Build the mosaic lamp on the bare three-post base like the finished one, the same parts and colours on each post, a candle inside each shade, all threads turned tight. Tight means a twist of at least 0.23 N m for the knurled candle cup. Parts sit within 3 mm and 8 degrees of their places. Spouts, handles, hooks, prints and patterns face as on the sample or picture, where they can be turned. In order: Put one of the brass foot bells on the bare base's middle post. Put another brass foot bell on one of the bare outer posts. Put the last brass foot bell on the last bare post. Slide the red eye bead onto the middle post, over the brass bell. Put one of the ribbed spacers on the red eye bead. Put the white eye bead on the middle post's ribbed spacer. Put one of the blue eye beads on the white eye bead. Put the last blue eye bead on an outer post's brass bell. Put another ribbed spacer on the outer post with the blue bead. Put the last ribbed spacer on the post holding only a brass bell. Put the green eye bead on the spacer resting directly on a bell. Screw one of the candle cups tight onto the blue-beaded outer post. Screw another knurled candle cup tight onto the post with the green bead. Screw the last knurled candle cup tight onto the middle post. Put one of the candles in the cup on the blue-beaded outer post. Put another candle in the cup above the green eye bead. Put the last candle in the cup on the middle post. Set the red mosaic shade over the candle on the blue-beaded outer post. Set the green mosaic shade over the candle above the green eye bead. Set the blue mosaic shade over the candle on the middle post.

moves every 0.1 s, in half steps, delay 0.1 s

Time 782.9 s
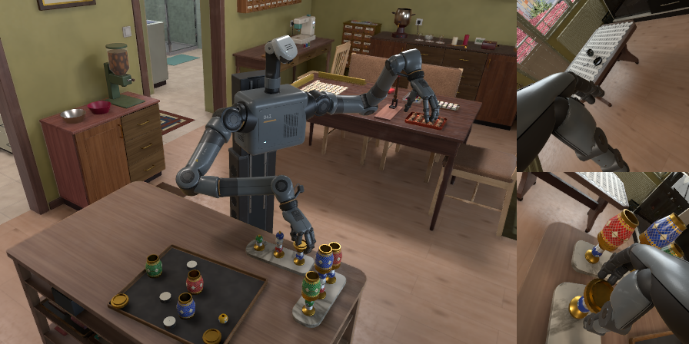C529 R543729531499600500565501424059t517509624i527584625m506585625r487540563e442691574 L665642632500600499452500588096t517513622i529394623m506393625r482393621e635662710

R498498499501400498500
R497498497501402498500
R498500496501404498500r500500501
R500498497501402498500
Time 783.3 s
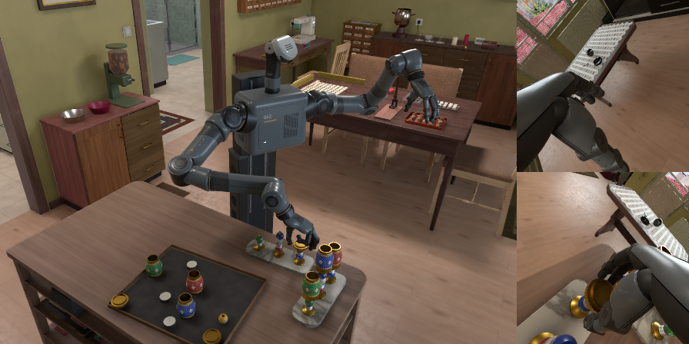C529 R542729531499600499600501498058t517509624i527584625m506585625r487540566e438675566 L665642632500600499452500588096t517513622i529394623m506393625r482393621e635662710

R501498498501400498500
R501496498501398498500
R502498501502398501500
R502500501502398501500
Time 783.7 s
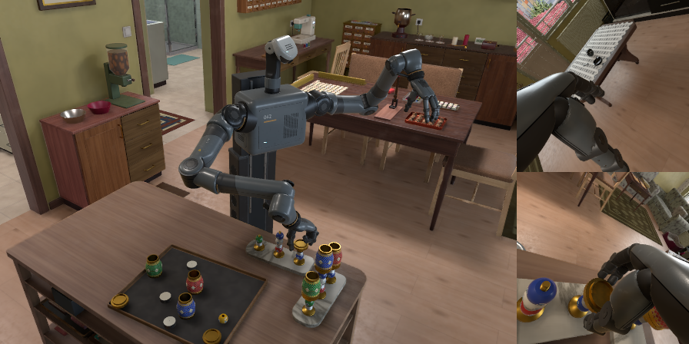C529 R543729530500600499580501560058t517509624i527584625m506585625r487540567e448674560 L665642632500600499452500588096t517513622i529394623m506393625r482393621e635662710

R502498501502398501500
R502498501502414501500
R500498500500434503500
R500498500500460503500
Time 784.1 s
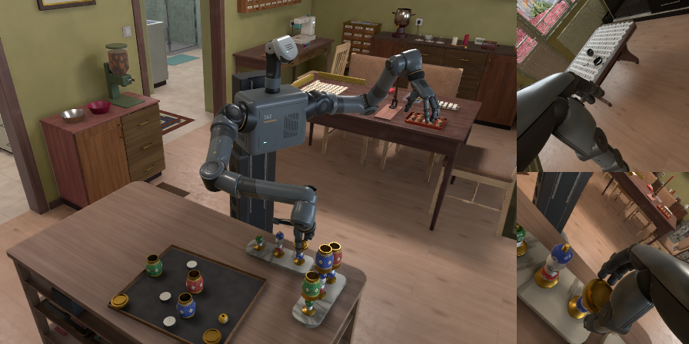C529 R543729530500600500519500598058t517509624i527584625m506585625r487540567e470674555 L666642632500600499452500588096t517513622i529394623m506393625r482393621e635662710

hold
hold
hold
R499500502500504500500t499501500i500499500m500498500
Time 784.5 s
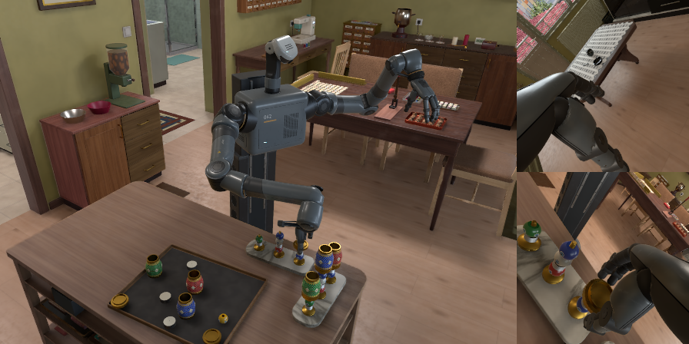C529 R543728530500600500513500599058t517509624i527584625m506585625r487540567e472673554 L665642632500600499452500588096t517513622i529394623m506393625r482393621e635662710

R499502502500510500500t499504500i500495500m500495500
R497502500500518500500t500504500m500495500
R497500500500530500500t500504500i500495500m500495500
R500500500498552499500t500499500i500495500m500494500e451500506
